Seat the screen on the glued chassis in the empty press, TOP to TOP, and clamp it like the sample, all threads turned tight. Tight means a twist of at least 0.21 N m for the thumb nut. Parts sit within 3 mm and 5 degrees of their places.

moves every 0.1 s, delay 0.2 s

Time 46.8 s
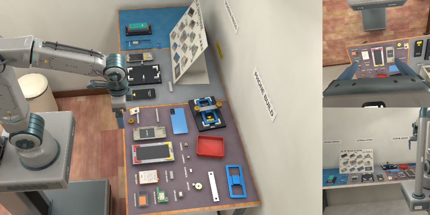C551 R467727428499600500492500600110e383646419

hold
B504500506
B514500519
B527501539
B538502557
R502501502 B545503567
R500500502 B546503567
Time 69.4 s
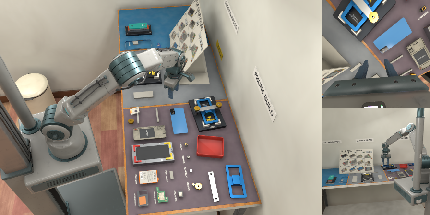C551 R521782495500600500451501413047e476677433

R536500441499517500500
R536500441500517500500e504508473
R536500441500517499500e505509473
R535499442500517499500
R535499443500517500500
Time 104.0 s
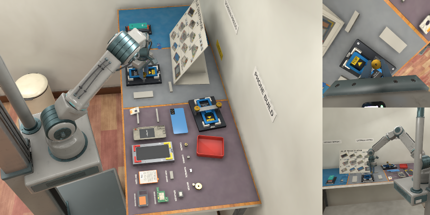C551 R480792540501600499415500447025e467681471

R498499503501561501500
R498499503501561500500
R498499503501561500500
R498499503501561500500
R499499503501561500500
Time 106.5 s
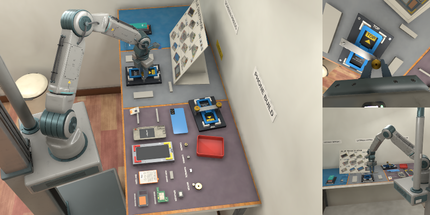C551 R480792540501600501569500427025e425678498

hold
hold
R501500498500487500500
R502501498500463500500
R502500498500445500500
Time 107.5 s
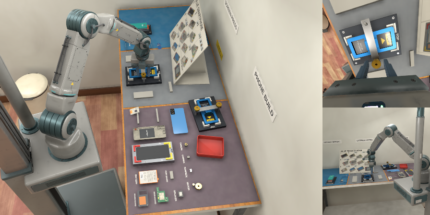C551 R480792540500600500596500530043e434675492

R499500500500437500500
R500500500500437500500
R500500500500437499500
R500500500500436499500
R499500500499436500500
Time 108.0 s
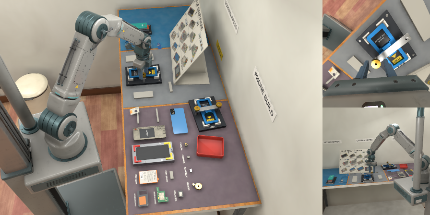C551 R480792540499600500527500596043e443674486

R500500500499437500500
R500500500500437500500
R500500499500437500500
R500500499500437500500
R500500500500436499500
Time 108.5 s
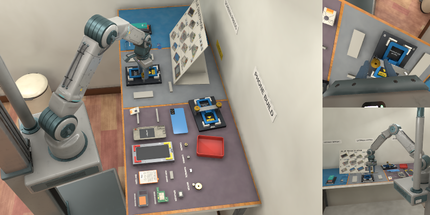C551 R479792540500600499418500557043e452675480

R500500500500436499500
R500500499499437500500
R501501499499437500500
R501501500500437500500
R500500500500437500500
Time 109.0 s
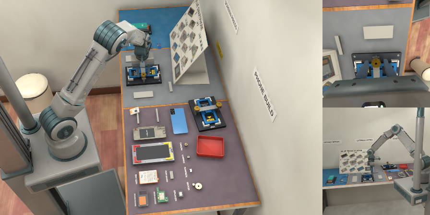C551 R479792541500600499413500451043e461678474

R499500500500437500500
R500500500500437499500e520512486
R500500499500436499500
R500500499500436500500
R500500500499437500500
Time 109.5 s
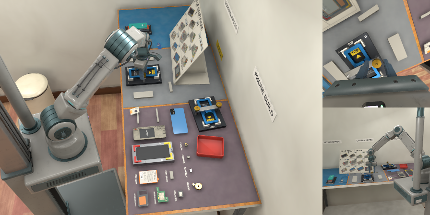C551 R479792541501600500494500400043e471683468

R500501500499449500500
R500500501500471500500
R500500500500489500476
R500500500500498500500
hold
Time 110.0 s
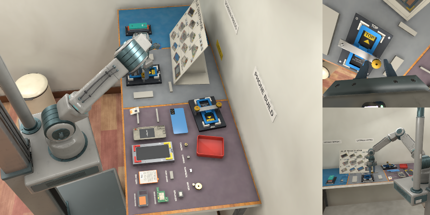C551 R479792541501600501569500428038e477688464

hold
R499500501500509500500
R499500500501525500500
R499500500501542500490
R499500500501554500500
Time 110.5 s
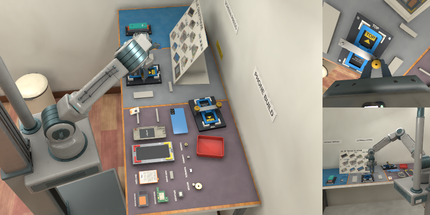C551 R479792541501600500563500423025e475687465

R499500500500560500500
R499500501501562501500
R499500501501563500500
R499500501501562500500
R499499501501562500500
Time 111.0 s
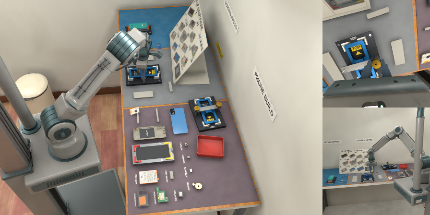C551 R479792540501600500471500404025e467681471

R499499501501562500500
R499499501501563500500
R499499501501563500500
R500499502501562500500
R500499502501562500500
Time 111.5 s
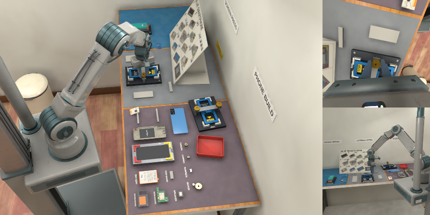C551 R479792540500600499400500492025e457677477

R500499502501562500500e485496509
R500499502501562500500
R500499501501562500500
R500499501501563500500
R500499501501563500500
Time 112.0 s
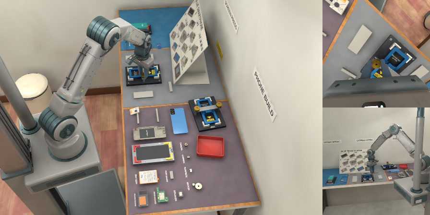C551 R479792540499600498438501578025e449675482

R500499501501562500500
R501499501501562500500
R501499501501562500500
R501499501501562500500
R501499501501562500500
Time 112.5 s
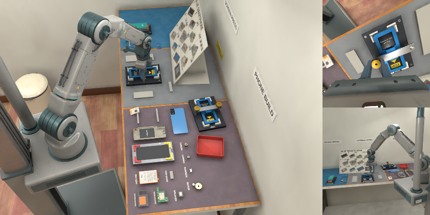C551 R479792540499600499541501591025e440675488

R500499501501562500500
R500499501500562500500
R500499501500562500500
R500499501500562500500
R500499501500558500500
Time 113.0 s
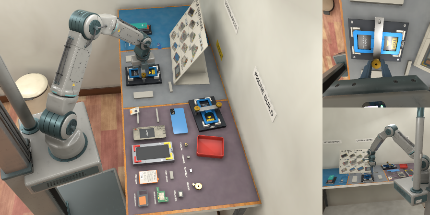C551 R480792540499600500600501505025e431676494

R499499501500551500500
R499499501501536500500e483507512
R499499501501518500500
hold
hold
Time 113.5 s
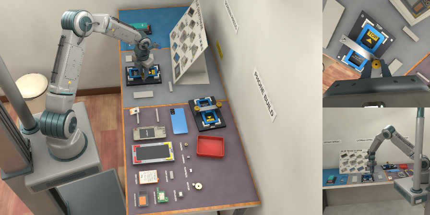C551 R480792540501600500569500428025e423679500

R499499501500499500518
hold
hold
hold
R501500499500496500500
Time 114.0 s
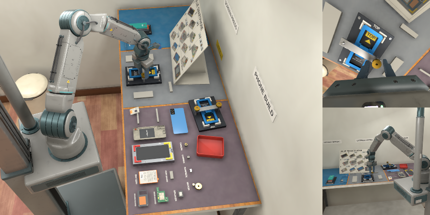C551 R479792541501600500569500428043e422679500

R501500499500476500500
R501500499500453500500
R501500499500439500500
R500500500500436500500
R500500500500436500500
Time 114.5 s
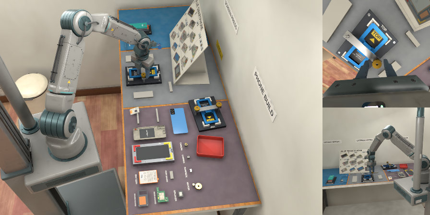C551 R480792540500600501597500474043e427677497

R500500499500437499500
R500499499500437499500
R499499500500437500500
R500500500500437500500
R500501500500437500500
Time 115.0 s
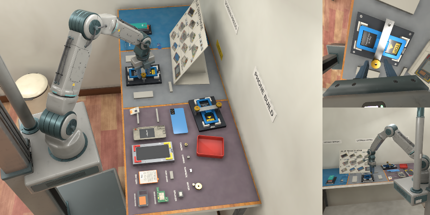C551 R480792540500600500573500568043e437675490

R500500499500436499500
R500499500499436499500
R499500500499436500500
R499500500499437500500
R500500499500437500500
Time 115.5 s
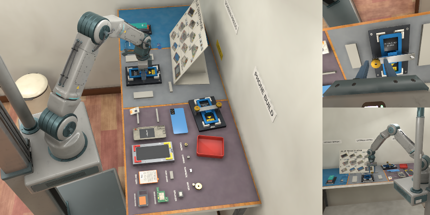C551 R479792540500600499460501592043e445675485

R500500499500437500500
R500501500500437500500
R500501500500437500500
R500500500500436499500
R501499499500436499500
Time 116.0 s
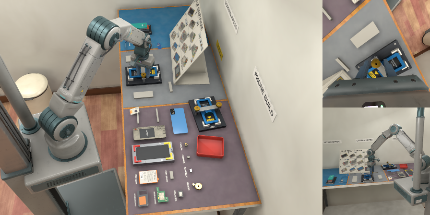C551 R479792541500600499400500505043e455676479

R501500499499437500500
R501500500499437500500
R500500500500437500500
R499500500500437500500
R500501500500437500500
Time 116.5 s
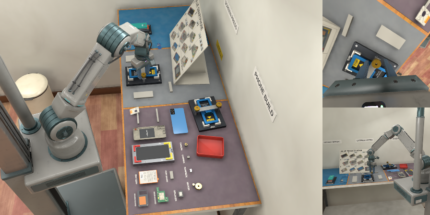C551 R480792541501600500442500418043e464679472

R500500500500437499500e521513486
R500500500500437500500
R500500499500440500500
R501500500500459500500
R499500500500481500477
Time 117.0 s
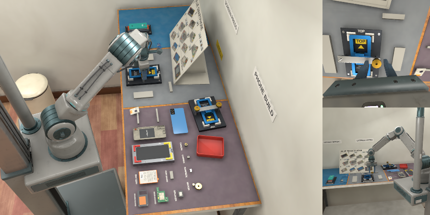C551 R479792541500600501547500412043e474686466

R499500500500495500500
hold
R499500501
R499500501500503500500
R499500501500517500500
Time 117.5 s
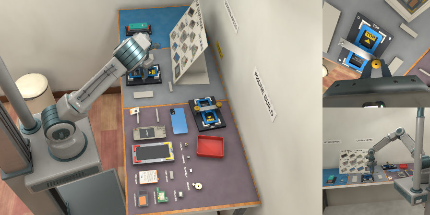C551 R479792541500600501569500428025e475687465

R499500501500534500490
R499500501500549500500
R500500501501558500500
R500500501501562500500
R500500501501562500500
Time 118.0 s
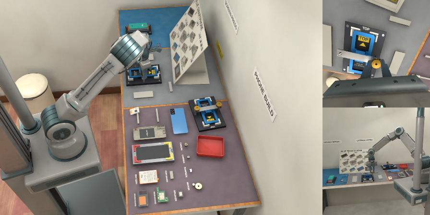C551 R479792540501600500525500403025e470683469

R499500501501562500500
R499500501501562500500
R499500501501562500500
R499500501501562500500
R499500501501563500500
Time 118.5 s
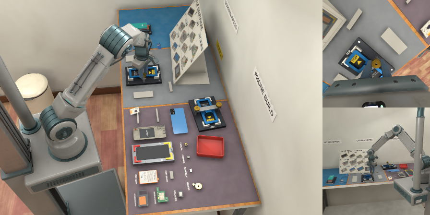C551 R479792540501600499419500441025e460678475

R499500501501563500500
R500500501501562500500
R500500501501562500500
R500500501501562500500
R500500501501562500500
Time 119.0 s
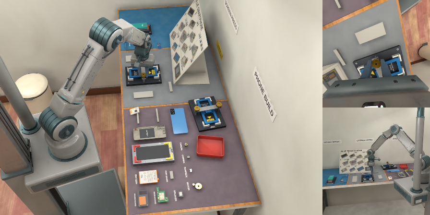C551 R479792540500600499406500535025e451675481

R500500501501562500500
R500500501501562500500
R500500501501562500500
R500500501501562500500
R500500501501563500500
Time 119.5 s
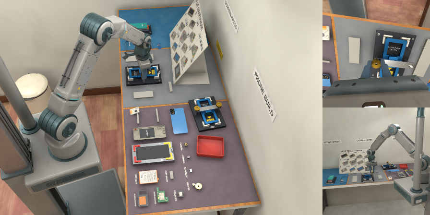C551 R479792540499600499488501599025e443675487

R500500501501563500500
R500500501501562500500
R500500501501562500500
R500500501501562500500
R500500501501562500500
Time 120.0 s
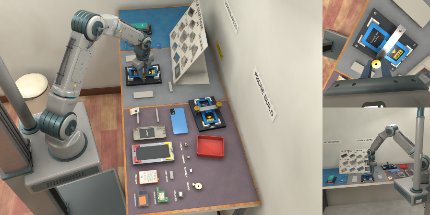C551 R480793540499600500588501547025e434676492

R500500501501562500500
R500500501500561500500
R500500501500555500500
R499500501500545500500
R499500502501527500500
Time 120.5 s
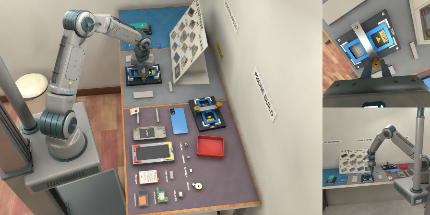C551 R480793540500600500584500446025e424679499

hold
hold
hold
R499500502501500500518
hold
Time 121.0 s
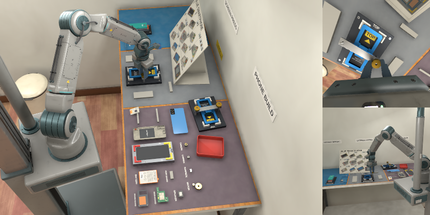C551 R480793540501600500569500428025e422680500

hold
hold
R501500498500486500500
R501500499499463500500
R501499499499444500500
